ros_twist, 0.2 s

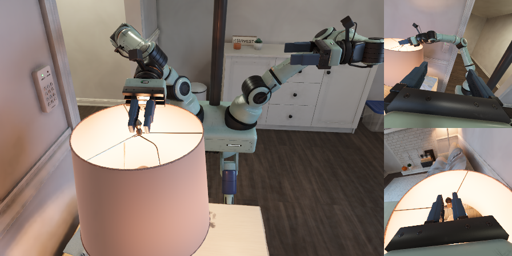R 586 -177 1202, 91 3 -41, 3 -100 1, 22. L 271 208 1287, -4 -100 -7, -100 4 6, 94. Camera 1123 -28 1511, -86 -5 -50, -7 100 1

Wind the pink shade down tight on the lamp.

right_twist: {linear: {x: 0.002, y: 0.001, z: 0.005}, angular: {x: -0.01, y: 0.01, z: 1.06}}
right_gripper: {position: 0.022}
left_twist: {linear: {x: 0.000, y: 0.000, z: 0.000}, angular: {x: 0.00, y: 0.00, z: 0.00}}
left_gripper: {position: 0.094}
